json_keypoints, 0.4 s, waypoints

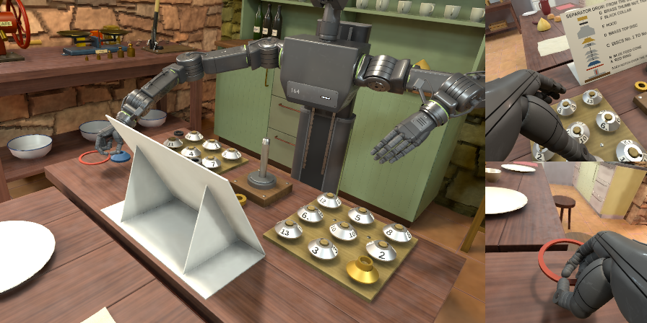R 693 -411 831, 39 37 -85, 76 -65 7, 0, tips 14 30 91, 16 44 92, 5 37 58, -8 34 51, -18 34 46. L 472 330 1012, -9 -49 -87, -98 17 0, 81, tips 13 10 103, 18 -89 104, 3 -90 105, -11 -90 102, -24 -88 86. Base. Camera 1342 441 1346, -78 -45 -45, -53 84 8
{"right": {"points": [646.3, -454.5, 932.4, 685.0, -404.1, 830.1, 700.2, -417.0, 831.5], "thumb": [14.4, 29.8, 90.6], "index": [15.8, 44.3, 91.8], "middle": [5.5, 36.5, 57.6], "ring": [-8.0, 34.3, 51.1], "little": [-17.8, 33.7, 46.1]}, "left": {"points": [483.0, 389.4, 1116.0, 422.9, 339.2, 1012.1, 521.9, 321.6, 1012.0], "thumb": [12.7, 10.3, 103.3], "index": [17.7, -89.0, 104.3], "middle": [3.3, -89.5, 105.3], "ring": [-10.5, -90.1, 102.1], "little": [-23.7, -87.9, 85.7]}, "base": [0.0, 0.0, 0.000]}

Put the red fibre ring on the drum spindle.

{"right": {"points": [615.9, -384.0, 972.5, 624.1, -319.2, 871.3, 643.5, -323.9, 871.9], "thumb": [14.6, 32.7, 89.2], "index": [16.8, 40.6, 89.8], "middle": [5.4, 36.6, 57.5], "ring": [-8.1, 34.4, 51.5], "little": [-17.9, 33.7, 46.6]}, "left": {"points": [483.2, 389.5, 1115.9, 423.1, 339.3, 1012.0, 522.1, 321.7, 1011.9]}}
